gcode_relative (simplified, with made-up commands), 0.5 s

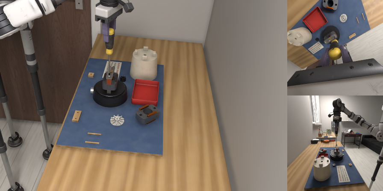R 664 -20 319, 0 0 -100, -3 -100 0, 32. Base. Camera 1122 -900 827, -26 75 -61, 92 38 8

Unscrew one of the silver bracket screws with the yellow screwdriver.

G91 G1 X-1.2 Y1.1 Z9.7 A0.0 B-0.1 C-31.5 S0.0
